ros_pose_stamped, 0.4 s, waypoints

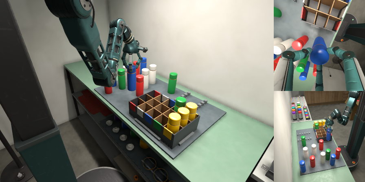R 415 161 277, 0 0 -100, -98 21 1, 47, tips 0 -32 152, 28 16 152, -27 15 152. Base. Camera -94 -522 632, 54 66 -52, 78 -63 0
pose: {position: {x: 0.4154, y: 0.1608, z: 0.2773}, orientation: {x: 0.627, y: -0.779, z: -0.003, w: 0.000}}
gripper: {position: 0.0470}
thumb: {thumb_x: 0.0000, thumb_y: -0.0320, thumb_z: 0.1518}
index: {index_x: 0.0282, index_y: 0.0163, index_z: 0.1520}
middle: {middle_x: -0.0267, middle_y: 0.0154, middle_z: 0.1522}
base: {forward: 0.0000, left: 0.0000, turn_left: 0.000}

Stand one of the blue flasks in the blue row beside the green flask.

pose: {position: {x: 0.4698, y: 0.0158, z: 0.2752}, orientation: {x: 0.577, y: -0.817, z: -0.001, w: 0.001}}
gripper: {position: 0.0323}
thumb: {thumb_x: 0.0000, thumb_y: -0.0186, thumb_z: 0.1469}
index: {index_x: 0.0101, index_y: 0.0058, index_z: 0.1447}
middle: {middle_x: -0.0088, middle_y: 0.0051, middle_z: 0.1449}
base: {forward: -0.0001, left: 0.0000, turn_left: 0.000}
